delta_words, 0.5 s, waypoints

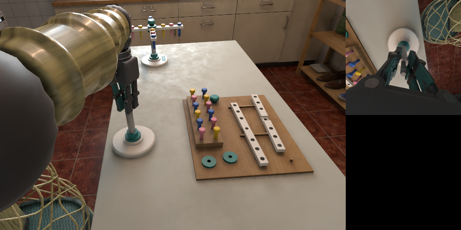R -145 414 588, 0 100 0, -88 0 47, 19. Base. Camera 573, -2 62 79, 100 2 0

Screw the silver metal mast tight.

R right 0 cw 38 close 19 B500500500
